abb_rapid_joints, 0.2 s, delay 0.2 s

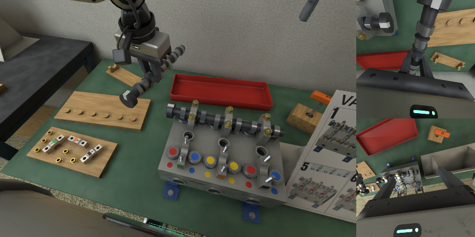R joints 128 33 -108 82 -60 99 -134, 469 -178 359, 0 0 -100, 0 -100 0, 110. L joints 116 45 -114 112 -83 73 50, 437 173 190, 15 -3 -99, 23 97 0, 22. Torso joints 386. Base. Head 14 53. Camera 112 19 470, 58 15 -80, 25 -97 0
T_ROB_R: MoveAbsJ [128.0,33.2,-108.2,81.7,-59.7,98.5,-134.3], vmax, fine, tool0;
T_ROB_R: g_MoveTo 110.0;
T_ROB_L: MoveAbsJ [115.8,45.2,-114.4,112.4,-82.5,72.6,50.1], vmax, fine, tool0;
T_ROB_L: g_MoveTo 21.8;
Set_torso [386.2];
Set_base [0.0,0.0,0.0];
Set_head [14.5,53.4];

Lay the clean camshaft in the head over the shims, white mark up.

T_ROB_R: MoveAbsJ [128.1,33.3,-108.1,81.9,-59.6,98.5,-134.2], vmax, fine, tool0;
T_ROB_L: MoveAbsJ [117.4,43.3,-110.3,119.8,-80.0,72.5,42.5], vmax, fine, tool0;
T_ROB_L: g_MoveTo 0.0;
Set_base [-0.1,0.0,0.0];
